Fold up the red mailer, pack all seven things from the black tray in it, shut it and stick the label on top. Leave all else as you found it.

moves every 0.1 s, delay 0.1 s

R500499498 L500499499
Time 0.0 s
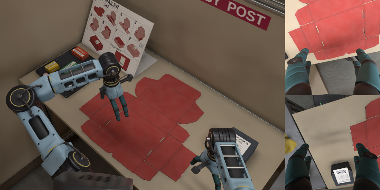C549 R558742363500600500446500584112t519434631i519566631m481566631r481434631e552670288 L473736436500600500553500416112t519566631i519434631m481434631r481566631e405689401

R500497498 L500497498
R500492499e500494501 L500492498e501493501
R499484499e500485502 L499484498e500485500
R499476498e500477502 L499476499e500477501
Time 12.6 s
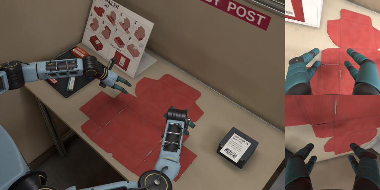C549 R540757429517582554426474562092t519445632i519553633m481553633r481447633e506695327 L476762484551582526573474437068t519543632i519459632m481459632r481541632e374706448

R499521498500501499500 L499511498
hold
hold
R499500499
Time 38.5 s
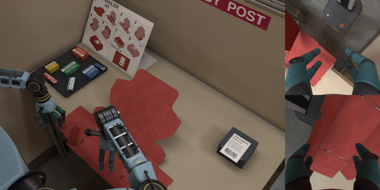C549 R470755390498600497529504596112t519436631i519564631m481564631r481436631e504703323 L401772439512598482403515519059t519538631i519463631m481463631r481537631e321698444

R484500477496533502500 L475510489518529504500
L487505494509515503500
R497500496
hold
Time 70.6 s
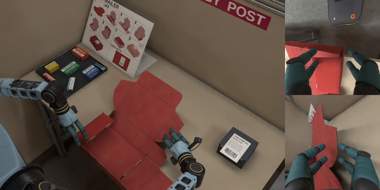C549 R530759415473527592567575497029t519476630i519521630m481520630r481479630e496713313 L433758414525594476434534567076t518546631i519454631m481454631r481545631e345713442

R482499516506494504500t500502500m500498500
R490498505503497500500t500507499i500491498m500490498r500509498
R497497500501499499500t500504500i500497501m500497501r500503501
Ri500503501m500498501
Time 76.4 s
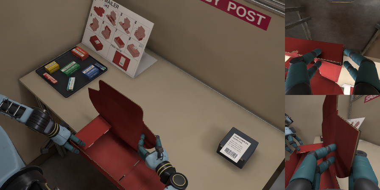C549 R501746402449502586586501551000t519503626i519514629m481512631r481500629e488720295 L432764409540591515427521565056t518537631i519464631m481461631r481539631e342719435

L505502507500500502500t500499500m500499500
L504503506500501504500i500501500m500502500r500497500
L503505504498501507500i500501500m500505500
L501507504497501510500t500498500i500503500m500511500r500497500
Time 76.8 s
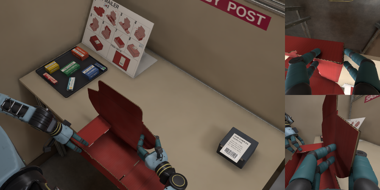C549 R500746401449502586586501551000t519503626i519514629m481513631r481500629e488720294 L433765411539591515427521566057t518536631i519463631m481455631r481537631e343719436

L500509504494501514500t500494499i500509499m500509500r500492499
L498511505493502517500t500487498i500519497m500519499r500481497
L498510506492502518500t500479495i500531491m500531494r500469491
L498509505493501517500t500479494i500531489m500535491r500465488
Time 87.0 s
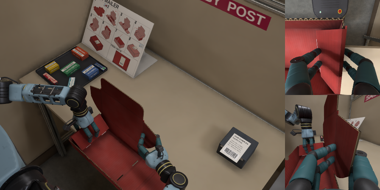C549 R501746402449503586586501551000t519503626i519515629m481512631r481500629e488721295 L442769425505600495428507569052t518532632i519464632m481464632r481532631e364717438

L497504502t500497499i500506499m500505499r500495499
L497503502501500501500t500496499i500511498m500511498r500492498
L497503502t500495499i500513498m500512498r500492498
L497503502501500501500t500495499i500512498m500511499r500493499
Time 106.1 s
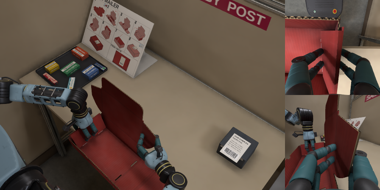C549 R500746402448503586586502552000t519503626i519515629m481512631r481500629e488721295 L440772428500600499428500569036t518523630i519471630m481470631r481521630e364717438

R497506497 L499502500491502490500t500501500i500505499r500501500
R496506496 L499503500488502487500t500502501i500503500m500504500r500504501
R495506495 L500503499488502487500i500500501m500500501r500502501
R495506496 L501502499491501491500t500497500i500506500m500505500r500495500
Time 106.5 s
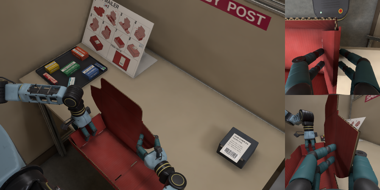C549 R499746402449503586586501551000t519503626i519515629m481512631r481500629e487721294 L440772427511599489430515570036t518524630i519472630m481472631r481522630e359718439

R496506496 Lt500491498i500514497m500514497r500485496
L501500500499500499500t500483494i500526491m500526491r500474489
L501500499501500501500t500477490i500535484m500535484r500463481
Rm500466476 L501500499503500502500t500478490i500529485m500529486r500464480
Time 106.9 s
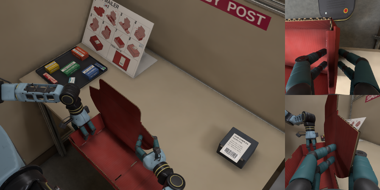C549 R499746401449503586586501551000t519503626i519515629m481513631r481500629e487721293 L440773427516597484431523569024t518520630i519480630m481480630r481520630e355718439

L502500498503500503500i500524487m500524488
L502499499504500503500i500524487
L501499499503500503500m500523487
L501499500504501503500r500468481
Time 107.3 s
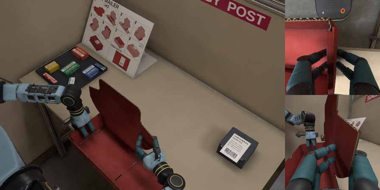C549 R498746401449503586586501551000t519503626i519515629m481513631r481500629e487721293 L439773428512598488430517569014t519515628i519485628m481485628r481515629e357718439

L500500500504501504500
L500500500505501504500
L499500501505500504500
L499500501504500505500
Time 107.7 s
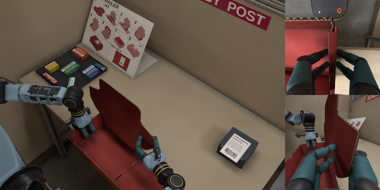C549 R498746401449503586586501551000t519503626i519515629m481513631r481500629e487721293 L439774428507599493430510570013t519514628i519485628m481486628r481514629e359718439

L498500502504500505500
L498500502504500504500
L497500502504500504500
hold
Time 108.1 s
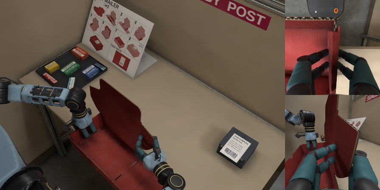C549 R499746401449503586586501551000t519503626i519515629m481512631r481500629e487721293 L439774428503600497429504570012t518514628i519486627m481485627r481514629e362718439

hold
L497500501502501502500
hold
hold
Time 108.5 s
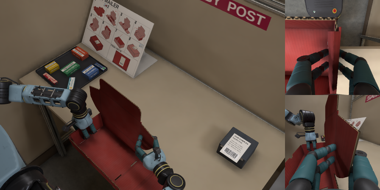C549 R498746401448503586586501552000t519503626i519515629m481512631r481500629e487721293 L439774428501600499429501571012t518514628i519486627m481485627r481513629e363718438

hold
L497499502499500498500
L497498503496500496500
L497498503494500494500t500485493m500522489r500469479
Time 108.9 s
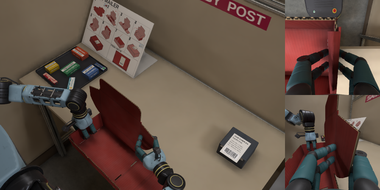C549 R498746401448503586586501552000t519503626i519515629m481512631r481500629e487721293 L439774428502600498429503571012t518514627i519486627m481485627r481513629e363718438

L496498502493500493500
L496498501493500493500
L497497501493500492500
L497497502493500493500t500487494i500525487m500525488
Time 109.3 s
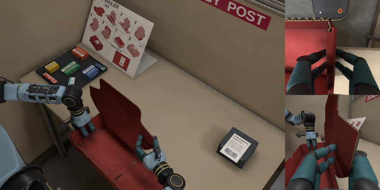C549 R498746401448503586586501551000t519503626i519515629m481512631r481500629e487721293 L439773429510599490430514570012t518513627i519484628m481484628r481512628e357717439

L498497502494501493500i500526486m500525487r500471481
hold
Li500527485m500527485
hold
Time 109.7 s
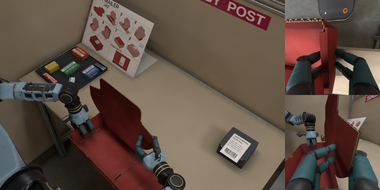C549 R499746401449502586586501551000t519503626i519515629m481513631r481500629e487721293 L439773429516597483431523569012t518512627i519484629m481483629r481512628e353717439

L499498500500500499500
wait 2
R500506500 L499498500498500497500
R501506502 L498499501496500495500
R503506503 L498499501494501493500
R505506504 L498499501493501492500
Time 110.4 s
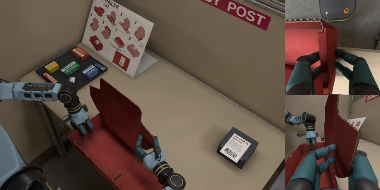C549 R499746401448502586586501552000t519503626i519515629m481512631r481500629e487721293 L439773429518596481431526568012t518512627i519484629m481483629r481512628e352717439

R506506505 L498499501493501492500t500490496i500528484
R506506505 L498499502493500492500
R506506505 L498500502494500493500
R505506504m500469478r500533473 L498501502495500494500t500493498i500530483m500529484r500474483
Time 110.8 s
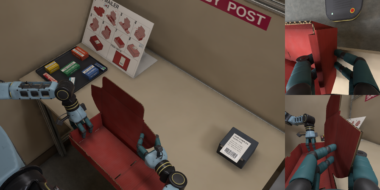C549 R500746403448503585585502552000t519503626i519515630m481511630r481498630e488721296 L438773429526593473434537565011t518510625i519482629m481483629r481510627e348717439

R504505503
R503505502 L498501501499500497500t500494499i500531482m500530482
hold
hold
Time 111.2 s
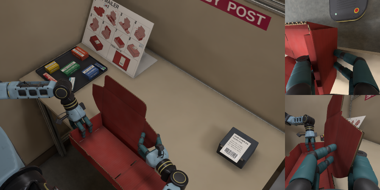C549 R501746403448504585585503552000t519503626i519515630m481510630r481497630e488721297 L438773429529590469435543563011t518509625i519482629m481482630r481510626e346717438

hold
Rm500471479r500535471
Lt500495499i500532481r500475485
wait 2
R500505499 L500501500504501502500
R498505497 L502502498508502506500
R496505495 L503502497511501509500t500495500m500531481r500476485
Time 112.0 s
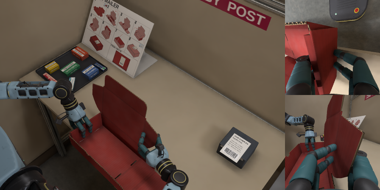C549 R501746403448504585585503552000t519503626i519515630m481510630r481497630e488721297 L438773429529591470435542564011t519509625i519482629m481483630r481510627e347717438

R495505494 L504502497512501510500t500496499i500525487m500524487r500481489
R495506494 L504502497511501509500t500498499i500508497m500508497r500492497
R495506495 L504502497508501506500t500499499i500497501m500498501r500499500
R496506496 L504502497505500504500t500499498i500496500m500496501r500499499
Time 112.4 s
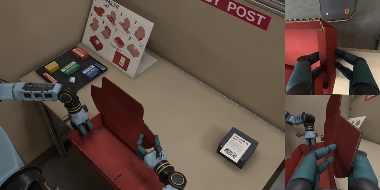C549 R499746402448503586586502551000t519503626i519515630m481511630r481498629e487721294 L439774429516597482431524569012t519513627i519484629m481484629r481513628e353718439

R497506496 L504502497503500502500
L504503497502500502500r500498498
Rm500467477r500532473 L504504497i500499500r500497499
L504505497501500501500t500496499r500496499
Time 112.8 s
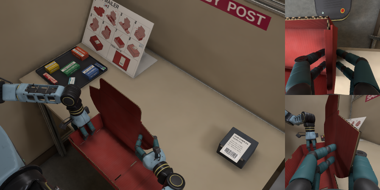C549 R498746401449503586586501551000t519503626i519515630m481512631r481500629e487721293 L439774428512598488431517570019t519515627i519480629m481480630r481516628e356718439

L504506497t500506504i500499501r500502502
Lt500501503i500509499m500510498r500494500
Lt500493499i500518495m500519494r500484495
Lt500488496i500520493m500519493r500479492
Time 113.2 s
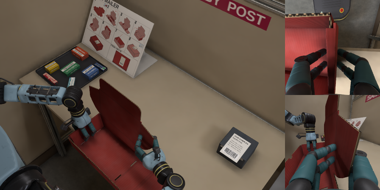C549 R498746401449503586586501551000t519503626i519515630m481512631r481500629e487721293 L440776428511599489430516570023t519519629i519480629m481481630r481518629e358718438

Lt500488495i500514494m500512495r500479491
L502500497501501500500t500492497i500505498m500504499r500485494
L502500498501501501500t500492497i500505498m500504498r500482492
L502500498502500502500t500488494i500512494m500511495r500476488
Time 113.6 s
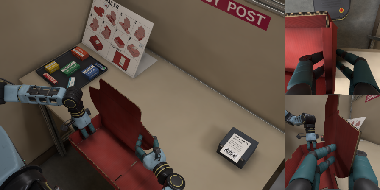C549 R498746401449503586586501551000t519503626i519515630m481512631r481500629e487721293 L439776428511599489430515570008t519515628i519490627m481490627r481515629e358718438

L501500499502500502500t500485492i500517491m500517491r500472484
L501501500502500502500t500483491i500521488m500520489r500470481
L500500500502501502500m500520489r500470481
Rm500466476r500531474 L500500500502501502500i500520489
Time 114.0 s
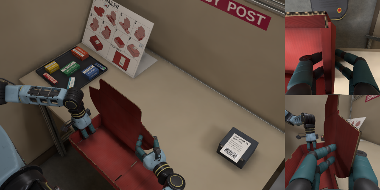C549 R499746401449503586586501551000t519503626i519515630m481512631r481500629e487721293 L439776428508599492430511570004t519511626i519491626m481491627r481511628e359718438

L499500501502501502500r500472482
L499500501502500502500
L499500501502500502500
L498500501
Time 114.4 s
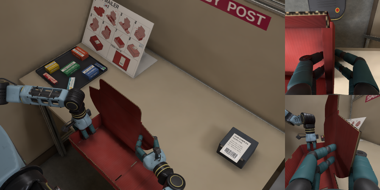C549 R499746401449503586586501551000t519503626i519515630m481512631r481500629e487721293 L439777429505600495430507571003t519510626i519491627m481491627r481510627e360718438

hold
hold
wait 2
L498502501503501503500
L499503500506501506500
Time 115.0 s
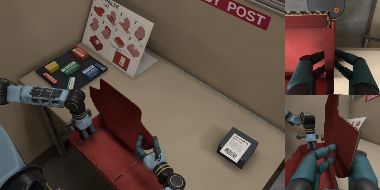C549 R499746401449503586586501551000t519503626i519515630m481512631r481500629e487721293 L439777429504600496429506571003t519510626i519491627m481491627r481510627e360718438

L499505500508501509500
L500506500509500510500
L499508500509500510500t500486492i500520489m500519490r500472481
L499509500509500509500
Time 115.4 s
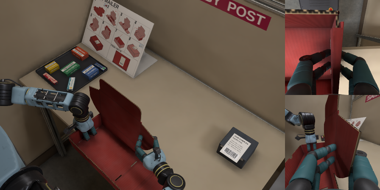C549 R498746400449503586586501551000t519503626i519515630m481512631r481500629e487721293 L439777429495600506430492571003t519510626i519491626m481491627r481510627e366718437

L499510500507500508500t500485491i500518490m500518491
L498510501505501506500t500487494i500522487m500523485r500473483
L498510501503501504500
hold
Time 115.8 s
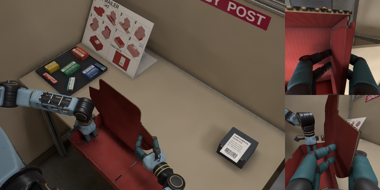C549 R498746400449503586586501551000t519503626i519515630m481512631r481500629e487721293 L439777428487598513431482570003t519511626i519492625m481492626r481511628e371718436

hold
Li500520489m500521488
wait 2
L497510502
L497512502
L497513502
L497515502
hold
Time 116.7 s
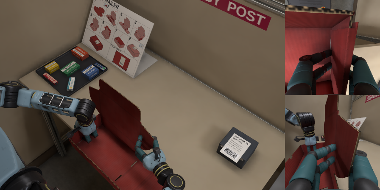C549 R498746400449503586586501551000t519503626i519515630m481512631r481500629e487721293 L439777428486598515431479570003t519512627i519493624m481493625r481512628e372718435

L497516502
hold
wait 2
L497508502496500498500
L497502502493500495500
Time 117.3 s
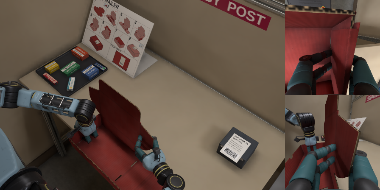C549 R498746400449503586586500551000t519503626i519515630m481512631r481500629e487721293 L440778428486598516431479570002t519512627i519493624m481494624r481512628e373718435

L497499502491500492500
R499505500 L497497502491500492500
R500505501 L498497503493500494500
R501504502e504496503 L501498504i500522487m500523485r500473483
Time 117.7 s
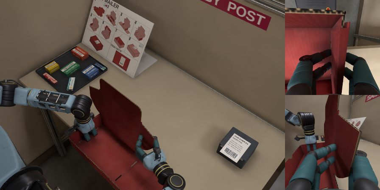C549 R499746401449503586586501551000t519503626i519515630m481512631r481500629e487721293 L439777429494600507430491571003t519511627i519492625m481492626r481511628e367718437

R503504504e505496506 L503499505
R505504506 L505499506
R506504507 L506500506
R505504506 L506500506501500499500
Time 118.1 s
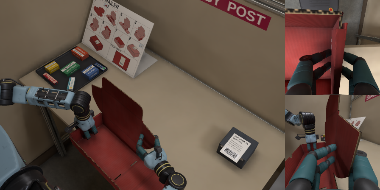C549 R500746402448503586586502551000t519503626i519515630m481512630r481500629e488720294 L440776430496600503430494571003t519512627i519492625m481492626r481511628e367718437

R503505504 L504499503503500496500
R501507502 L502499501506500493500
R499508501 L500498499509500488500
L499497498512500485500
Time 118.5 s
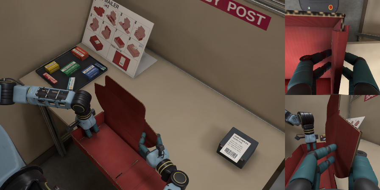C549 R501746403448503586586502552000t519503626i519515630m481512630r481499629e488720297 L441776432498600505430495571003t519512627i519493625m481492626r481511628e366718438

R499509500 L498497498514500482500m500525483r500473483
L498496497515501481500
R499509500 L497497497515501481500
L497497497513501483500
